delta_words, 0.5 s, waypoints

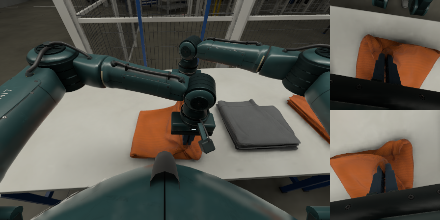R 81 381 426, -1 100 1, 100 1 -4, 4. L 72 381 206, 0 100 0, -100 0 5, 4. Base. Head 0 48. Camera 1340, 0 74 67, 100 0 0

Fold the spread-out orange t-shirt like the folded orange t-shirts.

R right 0 tipaway 0 close 2 L right 0 tipaway 0 open 2 B500498499
